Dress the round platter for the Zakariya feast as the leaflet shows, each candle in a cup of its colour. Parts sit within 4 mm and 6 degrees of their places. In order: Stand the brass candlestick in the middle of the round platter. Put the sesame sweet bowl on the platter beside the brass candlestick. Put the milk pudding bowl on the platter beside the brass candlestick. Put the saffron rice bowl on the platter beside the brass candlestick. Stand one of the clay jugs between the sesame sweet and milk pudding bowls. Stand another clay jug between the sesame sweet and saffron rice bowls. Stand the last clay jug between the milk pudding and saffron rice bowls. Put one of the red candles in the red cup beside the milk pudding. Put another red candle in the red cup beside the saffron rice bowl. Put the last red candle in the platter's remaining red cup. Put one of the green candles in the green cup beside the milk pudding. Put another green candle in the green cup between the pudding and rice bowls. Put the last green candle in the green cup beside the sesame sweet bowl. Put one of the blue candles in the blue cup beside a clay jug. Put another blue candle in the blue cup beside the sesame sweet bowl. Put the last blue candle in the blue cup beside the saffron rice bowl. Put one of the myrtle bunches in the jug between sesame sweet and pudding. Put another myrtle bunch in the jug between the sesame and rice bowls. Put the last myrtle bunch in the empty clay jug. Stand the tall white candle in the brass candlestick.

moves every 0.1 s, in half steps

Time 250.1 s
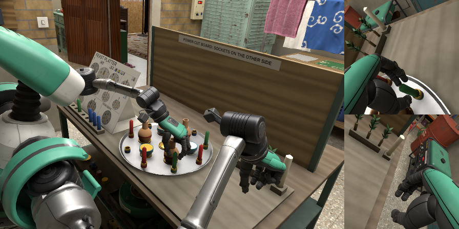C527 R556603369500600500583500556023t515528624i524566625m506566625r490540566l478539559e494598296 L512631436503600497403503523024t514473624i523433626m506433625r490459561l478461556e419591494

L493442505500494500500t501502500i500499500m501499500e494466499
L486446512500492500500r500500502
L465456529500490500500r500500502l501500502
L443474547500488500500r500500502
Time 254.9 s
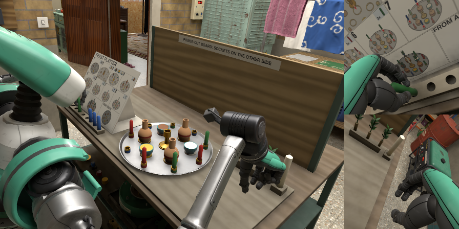C527 R556603369500600500583500556023t515528624i524566625m506566625r490540566l478539559e494598296 L396635535500600500437500422007t516465624i524445625m506442625r490459563l479461557e311604471

L505438495r500500497l501499497
L514436490t501488496m500508497
L523438482t501487496r500500497l500500498
L535444471500498500500i498506498r500499497l500500498
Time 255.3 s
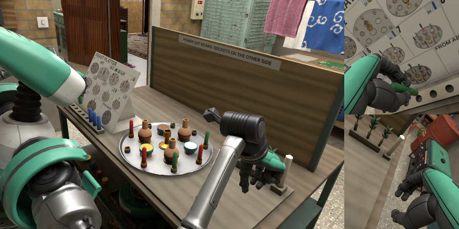C527 R556603369500600500583500556023t515528624i524566625m506566625r490540566l478539559e494598296 L399621532500600500437500422007t516465624i524445625m507442626r490460560l479460554e313603476

L545452463l500500498
L554462454t501486495i498507497m499508496r500499498l500499498
L561470450498498500500t501484495i498508497m499509496r500499498
L570480443t501483494l500499499
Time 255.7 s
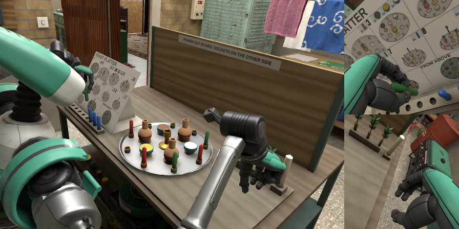C527 R556603369500600500583500556023t515528624i524566625m506566625r490540566l478539559e494598296 L412613522500600500439500421007t516465624i524445625m506442625r490458557l479460552e320600484

L575488438500498500500r499499499l500499499
L578496434500498500500r499499499
L580498432498498500500l500499499
L582498433498498500500e582474554
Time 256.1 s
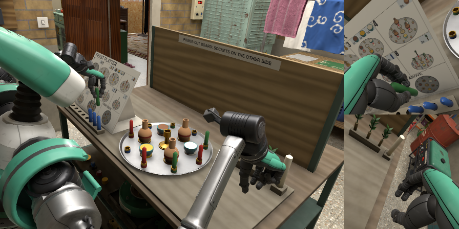C527 R556603369500600500583500556023t515528624i524566625m506566625r490540566l478539559e494598296 L429612508500600499440499420006t516465624i524445625m506442626r490457556l478458551e333596496

Re496492499 L582500435500496500500e589468550
L581500441e596466545
L580500445500498500500e601472537
L583498453498498500500e607474526
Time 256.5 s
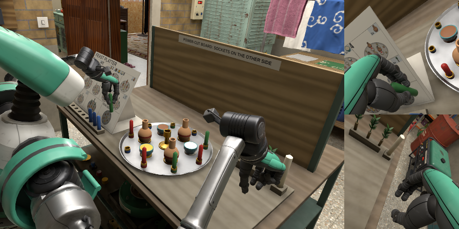C527 R556603369500600500583500556023t515528624i524566625m506566625r490540566l478539559e494598296 L446613495499600499442499419006t516465624i524445625m506442626r490457556l478458551e353589505

L586498462498498500500e600474519
L584498472500498498500e598478508
L582498481500496498500e591484503
L580498493
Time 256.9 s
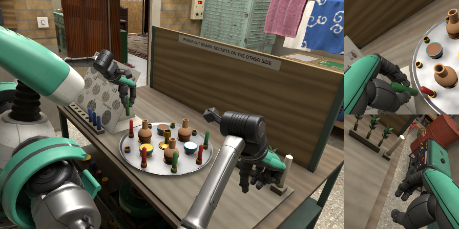C527 R556603369500600500583500556023t515528624i524566625m506566625r490540566l478539559e494598296 L465612489499600499444499417006t516465624i524445625m506442626r490457556l478458551e375584508

L579500503
L579500515500498498500
L577500527
L577500539500498498500m500510495
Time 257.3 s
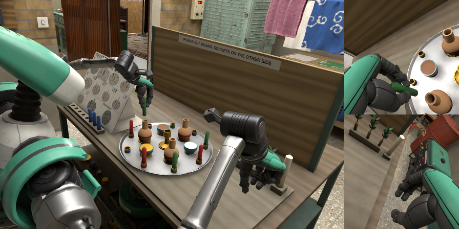C527 R556603369500600500583500556023t515528624i524566625m506566625r490540566l478539559e494598296 L482612493499600498445498417006t516465624i524445625m506442626r490457556l478458551e390584506

L578500552e555496485
L581500560500498498500e556492481
L580500564
L576506564502498498500
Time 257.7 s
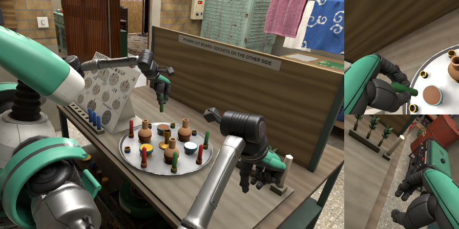C527 R556602369500600500583500556023t515528624i524566625m506566625r490540566l478539559e494597296 L500613506499600498446498416007t516465624i524445625m507442625r490457556l478458551e402583502

L569518558
L557530548
L542540538
L524540524500498498500
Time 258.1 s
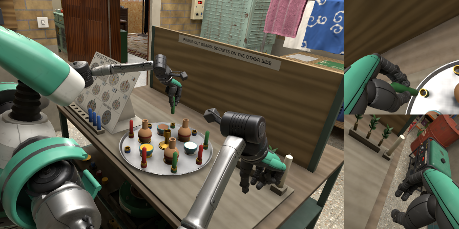C527 R556603369500600500583500556023t515528624i524566625m506566625r490540566l478539559e494597296 L511620515499600499447498415007t516465624i524445625m507442625r490457556l478458551e413586497

L508532512
L501518504
hold
hold
hold
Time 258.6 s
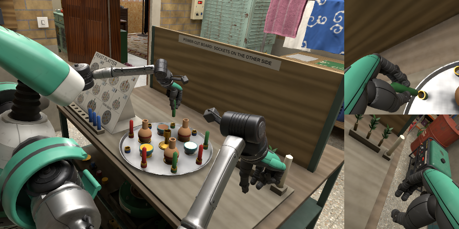C527 R556603369500600500583500556023t515528624i524566625m506566625r490540566l478539559e494597296 L512623516500600499447499415007t516465624i524445625m507442625r490457556l478458551e414588497

L500520502504500503500e502502500
L502538502505500505500e504506499
L504542503505500505500
L502534502503500505500
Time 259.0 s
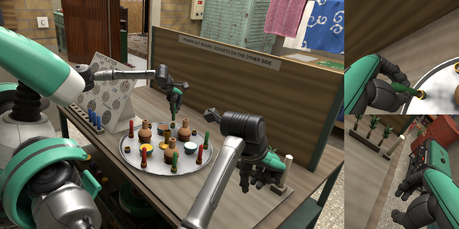C527 R556603369500600500583500556023t515528624i524566625m506566625r490540566l478539559e494598296 L512630516497600502447500415007t516465624i524445625m507442625r490457556l478458551e415590496

L500526500
L500514500
L500512500
L498514500
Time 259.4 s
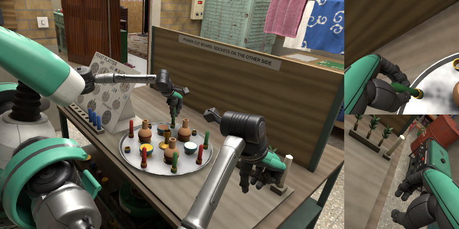C527 R556603369500600500583500556023t515528624i524566625m506566625r490540566l478539559e494598296 L512634516496600502447499415007t516465624i524445625m507442625r490457556l478458551e415592496

L498520500
L500524500
L500518500
L500508500
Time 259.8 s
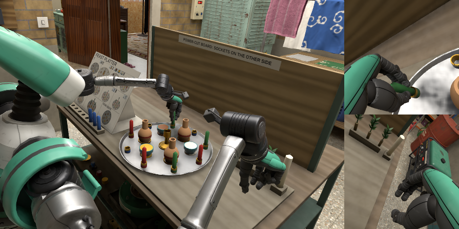C527 R556603369500600500583500556023t515528624i524566625m506566625r490540566l478539559e494598296 L512639516496600502447499415007t516465624i524445625m507442625r490457556l478458551e415594497

hold
hold
Lt501488496i499506498m499508496
L500500500502498500500t500496499i500502499m500503499
